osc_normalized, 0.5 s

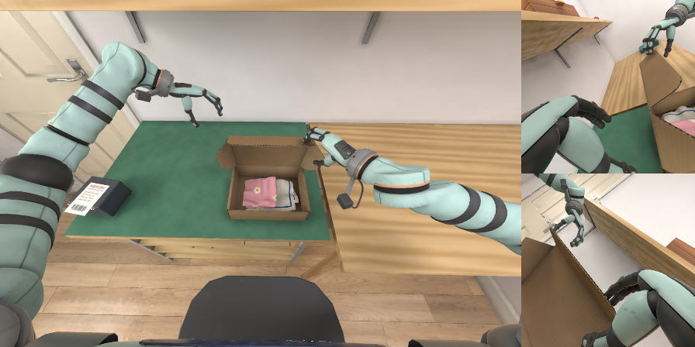R 452 -128 265, 55 32 -77, 64 43 64, 50, tips 13 8 104, 17 70 105, 3 70 105. L 567 164 283, -13 -30 -94, -45 87 -21, 63, tips 12 -2 105, 18 -77 105, 3 -78 105. Base. Camera 131 1 592, 60 1 -80, 2 -100 0

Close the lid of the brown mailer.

[0.046, -0.238, 0.105, -0.118, 0.339, 0.377, -0.24, 0.000, 0.000, 0.000, -0.003, 0.006, 0.003, 0.000, 0.000, 0.000, 0.000, 0.000, 0.000, 0.000, 0.000, 0.000, -0.56, 0.000, 0.000, 0.000, 0.000, 0.000, 0.000, 0.000, 0.000, 0.000, 0.000, 0.000, 0.000]
